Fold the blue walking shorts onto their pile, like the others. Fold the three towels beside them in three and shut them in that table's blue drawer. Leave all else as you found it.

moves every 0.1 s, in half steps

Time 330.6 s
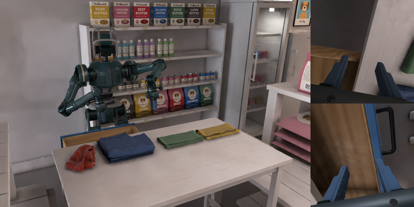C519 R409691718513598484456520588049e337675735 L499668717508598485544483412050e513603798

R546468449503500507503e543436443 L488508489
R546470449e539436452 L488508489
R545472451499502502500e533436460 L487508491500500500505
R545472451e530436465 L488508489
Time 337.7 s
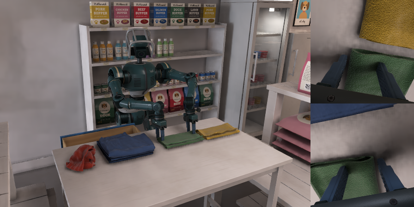C519 R511698659506599487456514588054e442648704 L564698686506599487544485412055e571623765

R500512497 L500514500
R501506498
R500504500502500501500
hold
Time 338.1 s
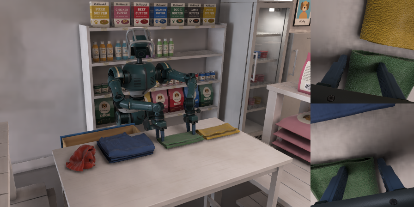C519 R511699659506599487456514588054e443648704 L564699686506599487544486412055e570624764

hold
R501502498500500500495 L500504500500500500495
R501504498500500500490 L500506497500500500490
R502504497
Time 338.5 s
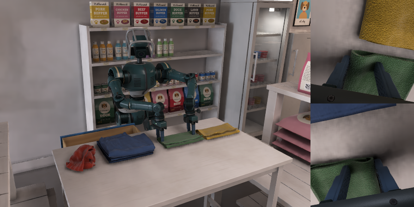C519 R511700659506599487456514588044e443648704 L564700686507599487544485412045e570624764

R500506497500500500495 L501506498502500501495
R500504497 L501506498
R500506497502500501495 L501506498502500501494
R501504496
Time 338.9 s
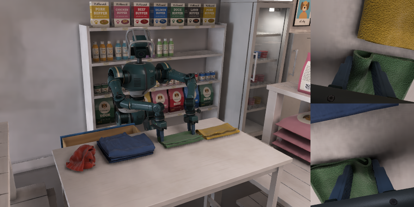C519 R512700658506599487455514588035e444648704 L565699685506599487544486412035e570625764

R501504498502500501495 L500506500502500501495
R501504498500500500500 L501506498
R501506498500500500494 L501506498501500498494
L501506498
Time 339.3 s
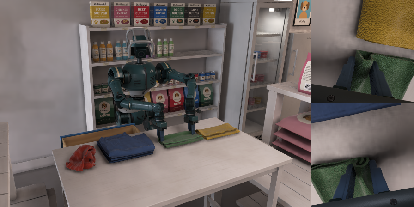C519 R512700658507599487455515588026e444648705 L565699685507599487544485412027e569625764

R500506497502500501494 L501508498502500501493
R501504496
L501508498
R501506498
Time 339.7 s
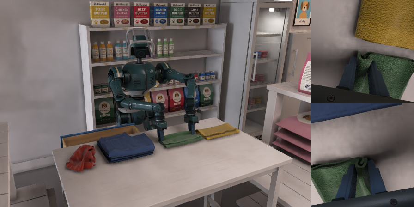C519 R512700658507599487455514588021e445648705 L565699684507599487544485412021e569625763

hold
hold
R500506497500500500490 L500508500502500501490
R500506497500500500490 L500508500502500501490
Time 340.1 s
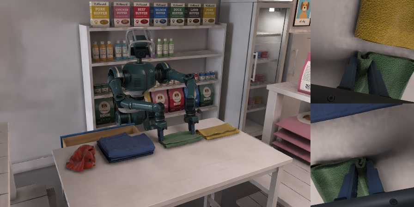C519 R512699657507599487455515588014e445648705 L565699684506599487544485412017e569625763

R500506500502500501492 L500508500502500501490
R500508500502500501493 L500510503503500500492
R501508498502500501494 L500510503503500500492
R498510499502500501495 L500510503502500501493
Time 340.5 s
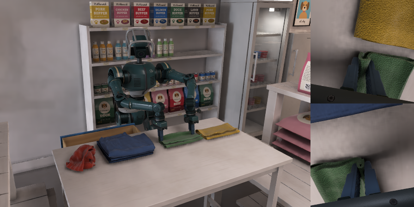C519 R512699657507599488455514588009e445647705 L565699684507599487544485412014e569625763

R498510499500502500495 L500510503502500501493
R500510500500502500495 L500510503503500500493
L500510503503500500494
L500510503503500502494
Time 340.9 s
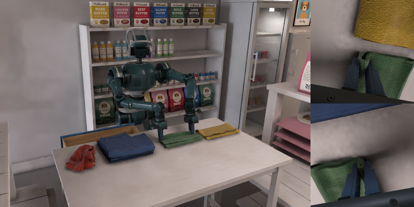C519 R512699657507599487456515589009e445647705 L565699684507599486544484412012e569625763

L500510503503500502494
hold
L500508503
R500504497 L500502503
R500496497 L500496500
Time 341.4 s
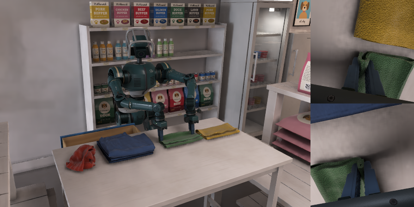C519 R512699657507599487456515589008e445647705 L565699684506599487544485411012e569625763

R501484496500500503500 L502484497
R502472494 L503470495
R503460495 L505458493
R502452494 L503452495
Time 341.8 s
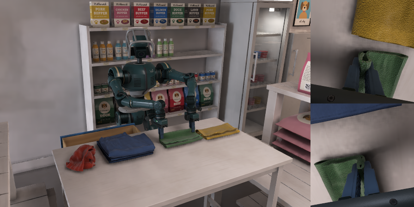C519 R513693656506599487456514589008e446644704 L566693683506599488544486411011e568623763

R502450494 L502450494
R502448494 L503450495
R503450495 L503450495
R503450495 L502450497
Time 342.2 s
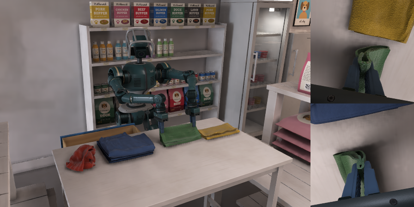C519 R513683655506599488456514589008e447638703 L566683682506599488544486411011e568618763

R502452497 L502450497
R501452498 L501452498
R498454503 L498454503
R494454508 L496454509
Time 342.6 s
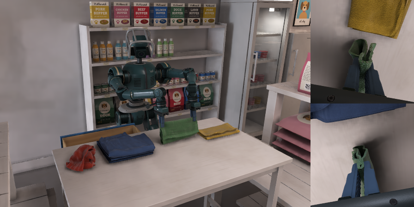C519 R513673655506599488456514589008e448633703 L566673682506599487544486411011e568613764

R490454515502500501500e490492497 L491454516502498501500
R488454523 L488456523
R484460530 L485458528e515462523
R481462533 L484462533502500501500
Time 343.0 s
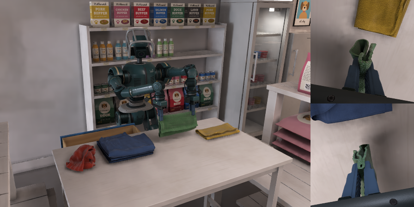C519 R511663660506599488456513589008e445631702 L564663687506599488545487411011e570606767

R480470535502500501500e473490490 L483470534
R483476534e470484491 L481476533
R483484534503500502500e466484493 L483482534502500501500
R482488536e469484492 L482486536
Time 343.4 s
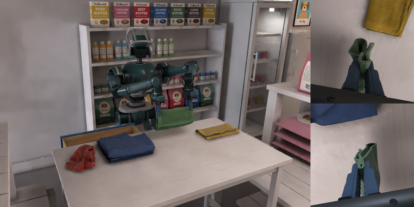C519 R507658667505599489455512589008e439629700 L560658694506599489545488411011e574601773

R480488538e466484493 L479488537503500502500
R479488539503500500500e464480492 L480488538
R477490543504500501500e465482494 L478490541
R477490543e466478496 L477490543502500501500e511490515
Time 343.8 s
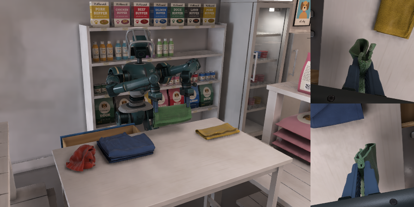C519 R503655675505599490456511589008e431625698 L556655702505599490544489411011e578598778

R477492545e465476497 L476490544e514486525
R475496546503500502500e467476498 L475494546503500502500
R476496544e468474500 L477496543
R479498539e473478500 L480498538
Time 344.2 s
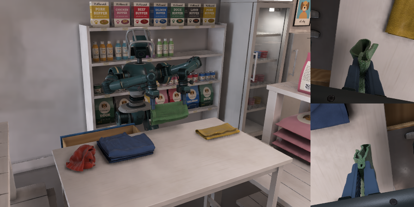C519 R498654685504600491455510589008e424620698 L551654712504600492544491411011e581595784

R484498530e480486500 L486498530
R488500521503500500500 L489500522
R495500511
L498500503
